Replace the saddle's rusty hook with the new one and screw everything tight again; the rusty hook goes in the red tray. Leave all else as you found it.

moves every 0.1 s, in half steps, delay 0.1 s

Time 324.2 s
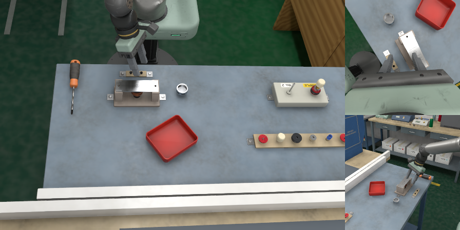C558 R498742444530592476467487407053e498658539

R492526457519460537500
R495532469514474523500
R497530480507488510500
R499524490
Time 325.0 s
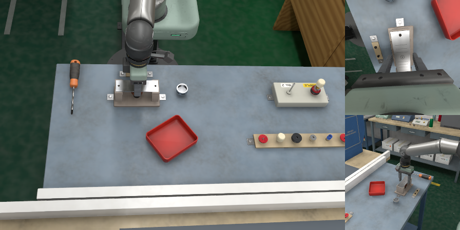C558 R496750432500600500507500400056e499666519

hold
R500502500500500500460
R500502500500500500460
R500500500500500500460
R500500500500500500490
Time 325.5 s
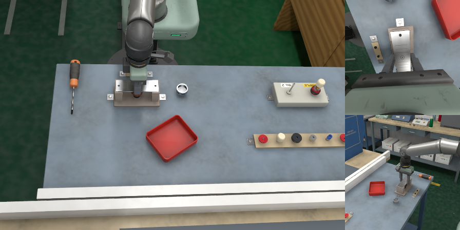C558 R496751432500600500507500400043e500666519

R500500500500500500490
R500500500500500500490
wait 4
R500494500
R500484497
R497464480e490504493
R495450460
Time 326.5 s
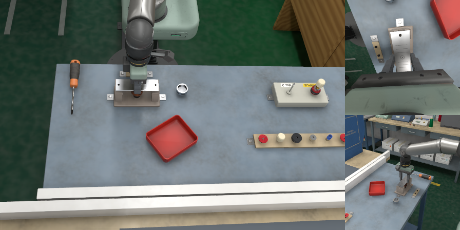C558 R496749432500600500507500400043e500666519

R489466438
R490498424
R490542426
R492572441
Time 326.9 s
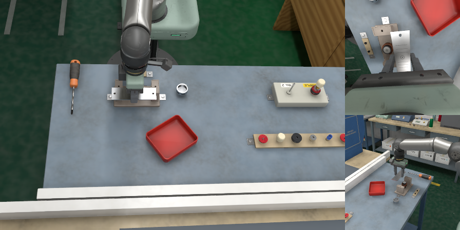C558 R494743419500600501507501400043e497672509

R495578460
R496570479
R499550493
R500532497
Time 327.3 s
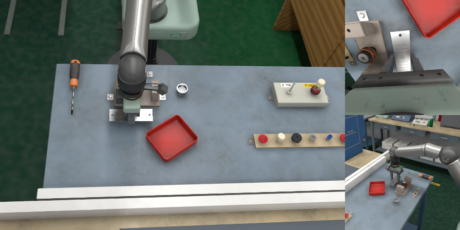C558 R493760410500600500507500400043e497680498

R501520499
R500516500
R500512500
R500510500
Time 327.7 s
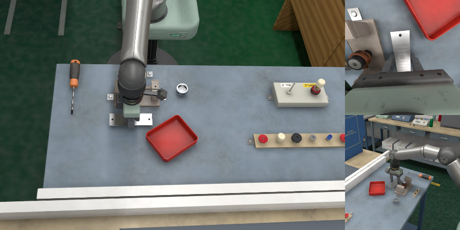C558 R493765409500600500507500400043e497681496

R500506500
R500502500
hold
hold
R500502500500498500511
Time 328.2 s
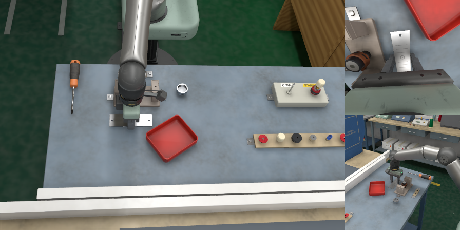C558 R493766409500600500507500400043e497682496

hold
R500502500500500500500
hold
R500496500
R500488500
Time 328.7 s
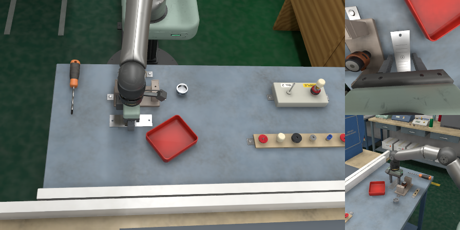C558 R493766409500600500508500400054e496682496

R501470501
R500450503
R501432510497504500500
R501422521493508499500
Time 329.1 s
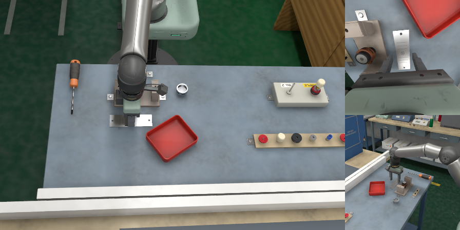C558 R493758410500600500507500400054e497680498

R504422533483522494497
R504436541472542488500
R505452545463562480500
R507470541458578471500
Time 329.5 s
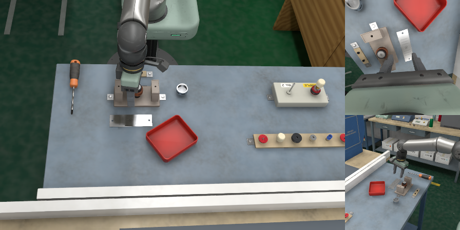C558 R494742418504598482483483403051e498669513

R505486537457584461495
R505496534460582453500
R502502531465576450500
R507510527469566449500
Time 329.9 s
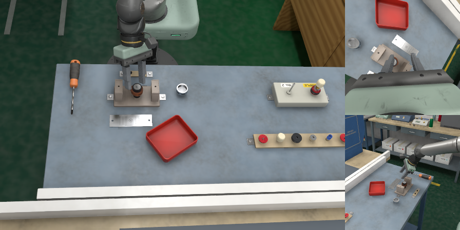C558 R495740426511584447423473441046e500658538

R505516523475552454500
R500520517482538464500
R503524511488524473497
R503532509492514483497
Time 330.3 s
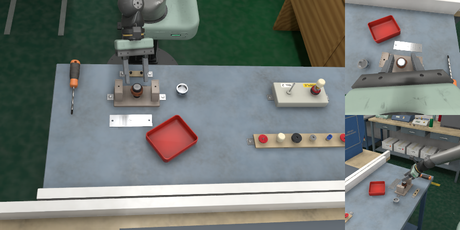C558 R496743430513570430403494476046e500656549

R503534503496508490500
R501530499499504496500
R501522499
R501512499
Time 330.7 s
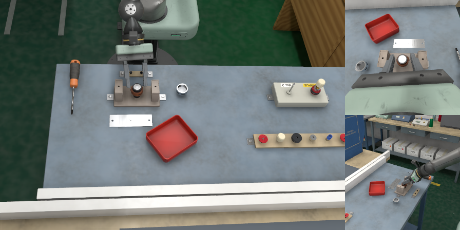C558 R496750431513567427402500482043e499657546

hold
R501502499
R501500499500500500460
R501500499500500500460
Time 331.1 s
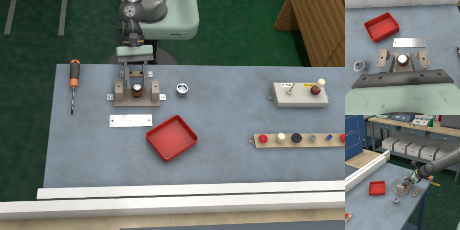C558 R496751431513567427402500482043e499657545

R500500500500500500472
R500500500
hold
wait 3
R500494500
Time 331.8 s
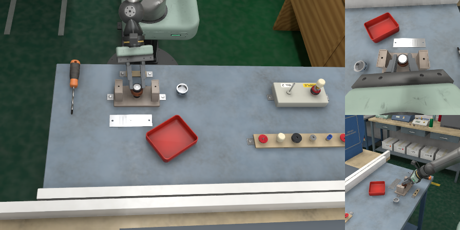C558 R496751431513567427402500482027e499657545

R500488500
R500482500
R503476500
R514472503500498500500
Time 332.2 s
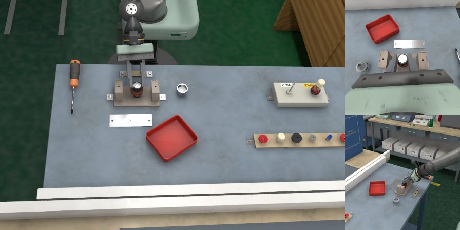C558 R496748431513567427402500482027e499657546

R528472506500494500500
R555474511500482500500
R582476515501472501500
R600490520503462500500
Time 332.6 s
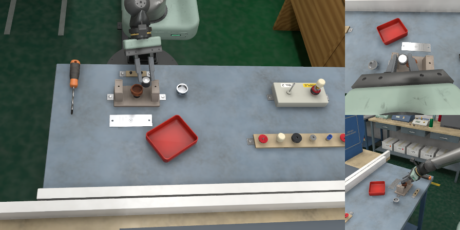C558 R503743432518567428403500475027e501656551

R604504521501458499500
R597520519499462499500
R585530518499468499500
R559536512499480499500
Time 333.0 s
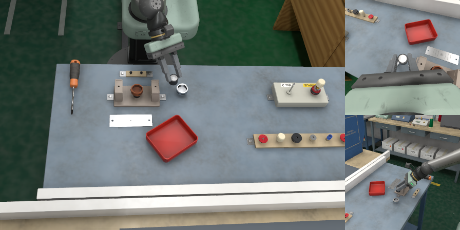C558 R525743436538567436414500449027e502656550

R535534507499490499500
R516524504
R504514501
hold
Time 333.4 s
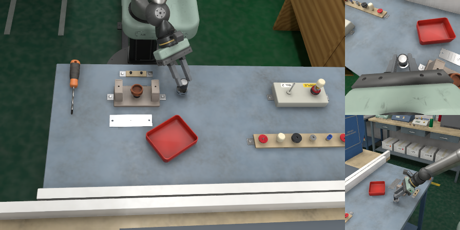C558 R535750438544567440420500440027e502657545

hold
hold
R500502500
R500506500
R499512501
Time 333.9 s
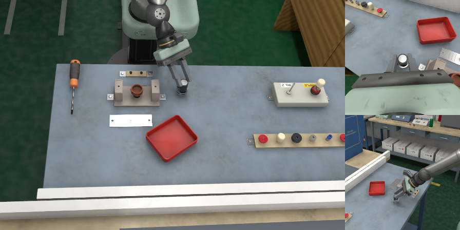C558 R535751438544567440420500440027e502657545

R497514503
R499514501
R500514500
R500514500
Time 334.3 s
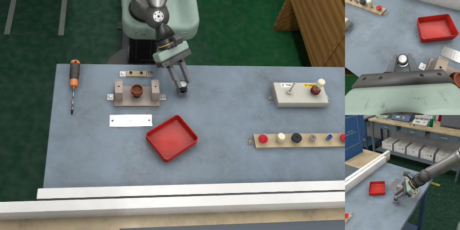C558 R534753438544567440420500440027e502657543

R500514500
R500512500
hold
R500502500
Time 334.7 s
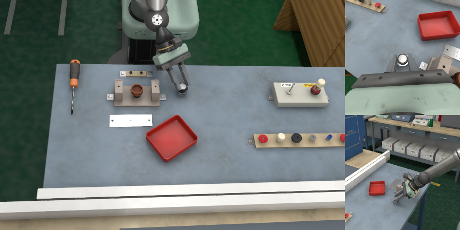C558 R534757438544567440420500440027e502658541

hold
hold
hold
R500500500500500500516
hold
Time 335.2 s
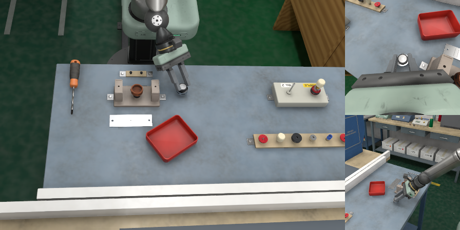C558 R534757438544567440420500440027e502658541

hold
hold
R500494500
R497486500
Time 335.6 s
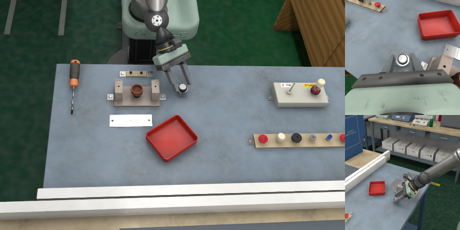C558 R534757438544567440420500441043e502658541

R486470497500504500500
R469452494501510501500
R448444490501520501503
R425446484501532501500
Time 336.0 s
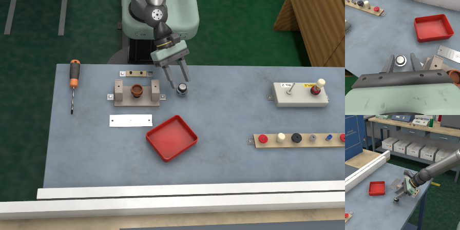C558 R531751438542567439418500443043e502657546

R408460478500540500500
R400482478499542499500
R404506479500538500500
R417528484500528500500
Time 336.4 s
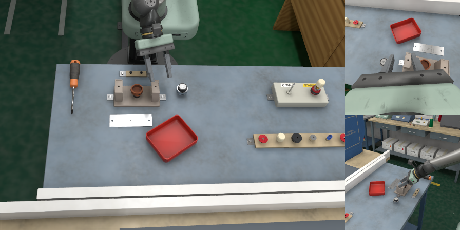C558 R512742434524567430405500468046e501656552

R438540488500516500503
R459546492500508500500
R479540496
R492528497
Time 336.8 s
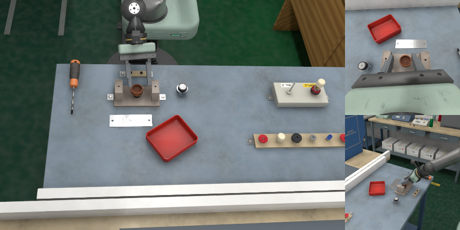C558 R498748431514567427402500482049e500657546

R497516500
R500510500
R501506501
hold
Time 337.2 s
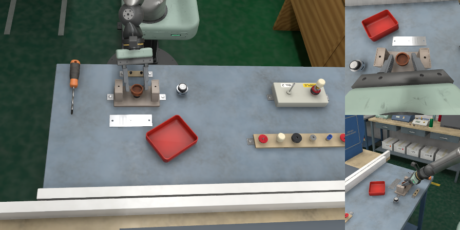C558 R496754431513567427402500482049e499657542

R500500500500500500460
R500500500500500500460
R500500500500500500460
R500500500500500500490
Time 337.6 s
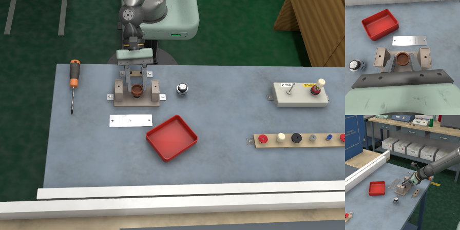C558 R496755431513567427402500482038e499657542

R500500500500500500490
R500500500500500500490
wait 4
R500496500
R500490500
R500482500
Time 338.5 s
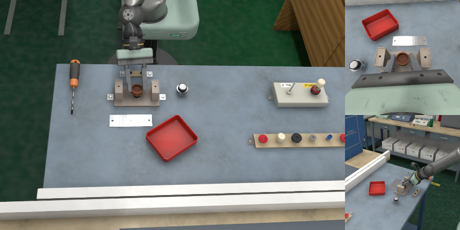C558 R496754431513567427402500482037e499657542

R501474499
R507466490
R516460479500498500500
R532458458500494500500
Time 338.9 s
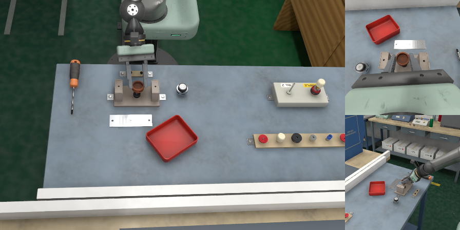C558 R497749430513567427402500482037e499657545

R549460435500488500500
R563474419500480500500
R570488409500476500500
R572506407499472499500e494530408
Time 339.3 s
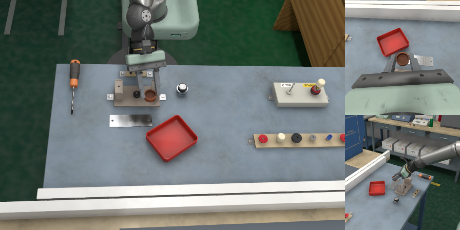C558 R507741417520567429404500473037e500659538

R570518412499472499500e490536407
R559530426499476499500
R549538441497482500500
R527532462497490500500
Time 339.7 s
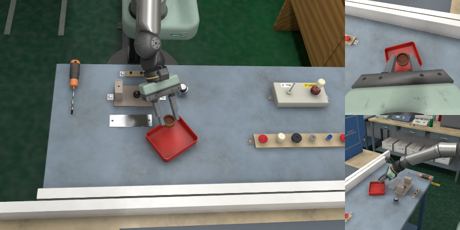C558 R523746396535568435412500453037e500666518

R512522483499496499500
R504510496
hold
hold
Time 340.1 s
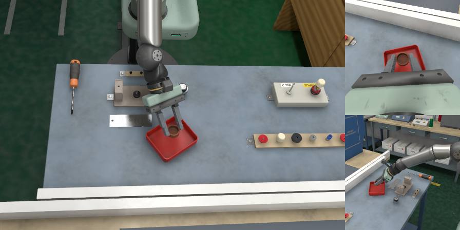C558 R526750392537567435413500450037e499670511

hold
R499508501
R499518501
R500530500
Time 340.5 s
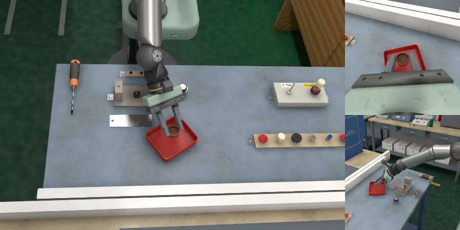C558 R526751393537567435413500450037e498670511

R500536500
R500532500
R500522500
R500512500
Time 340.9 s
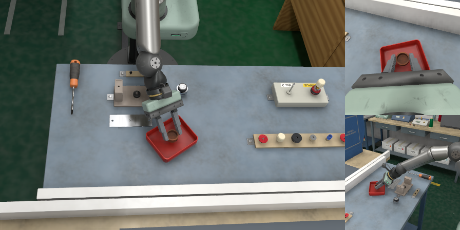C558 R526758392537567435413500450037e496672508

R500508500
hold
hold
R500500500500500500517
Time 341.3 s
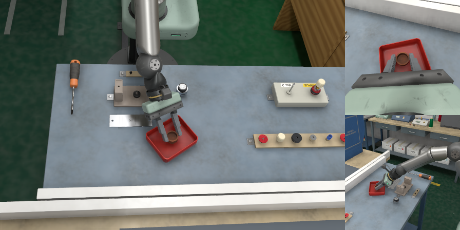C558 R526760392537567435413500450037e495673507

hold
hold
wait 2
R500490503
R501474510
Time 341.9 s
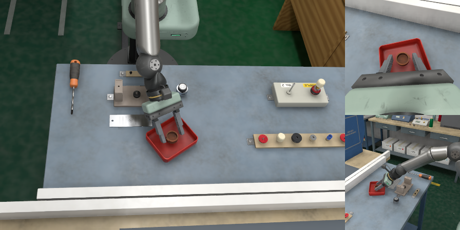C558 R526760392537567435413500450054e495673507

R504454530
R507442550500498500500
R511442571500496500500
R513452588500494500500
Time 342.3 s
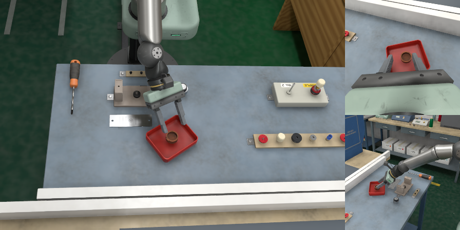C558 R527751399537566435413500450054e497667515

R514466601500492500500
R516480605501492501503
R516496605501492501500
R516512602501490499500
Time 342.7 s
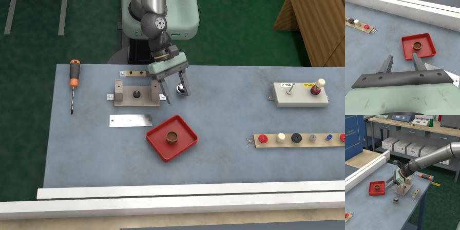C558 R530743420540567437416500446055e500659535

R512524584501492499500
R509532561501494501500
R507528535
R503520517
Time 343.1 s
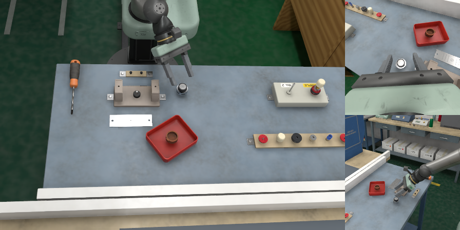C558 R533747438544567440419500441057e502656548

R500510506
hold
hold
hold
hold
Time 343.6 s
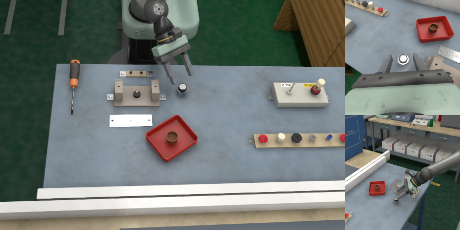C558 R533749441544567440419500441057e502656548

R500500497
hold
hold
hold
R501510499
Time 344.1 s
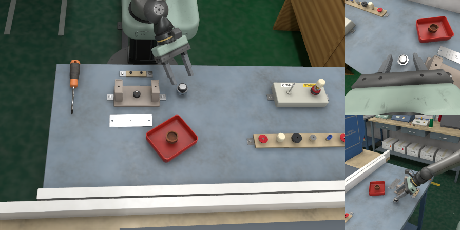C558 R533749440544567440419500441057e502656548

R504520496
R506532492
R506540492
R504540493
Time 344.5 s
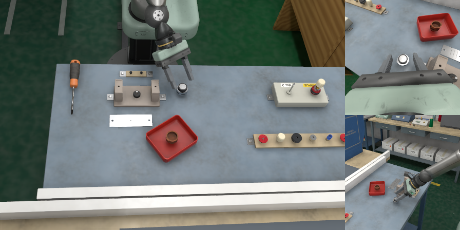C558 R534755439544567440420500441057e501657544

R504530496
R503518497
R501508499
R500502500
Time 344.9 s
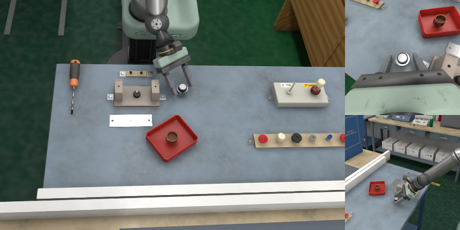C558 R535760438544567440420500441057e500658538

hold
hold
R500500500500500500460
R500500500500500500460
R500500500500500500460
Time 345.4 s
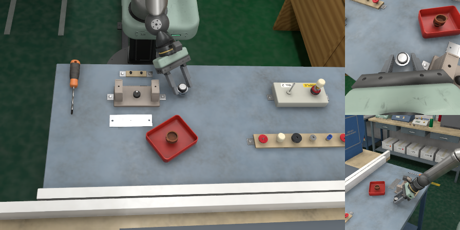C558 R535761438544567440419500441037e500658538

R500500500500500500490
R500500500500500500490
R500500500500500500490
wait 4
R497486500
R493466499
R479440496500504500500
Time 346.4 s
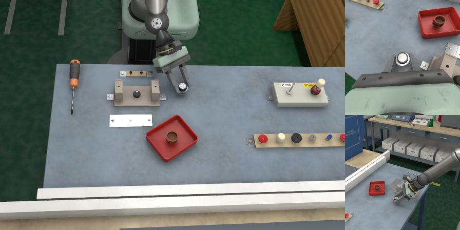C558 R534758438544567440419500441037e500658539

R462422490501512499500
R435422485500526500500
R411438481501540501500
R396466479500546500500
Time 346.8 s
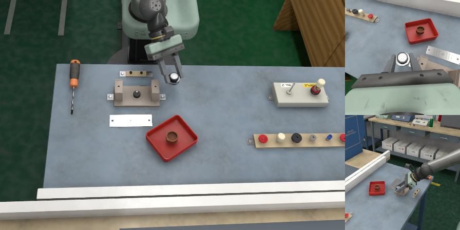C558 R526745436538567436414500449037e502656550

R391496478499544499500
R404524479499534499500
R427542485499520501500
R453546492499510501500
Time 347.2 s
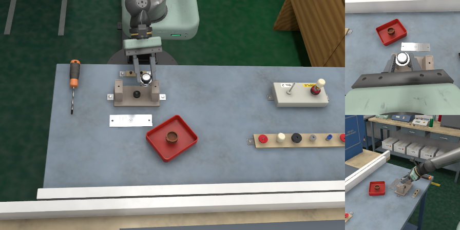C558 R503742432517567428402501478037e501656551

R477538497
R490524498
R497512500
hold
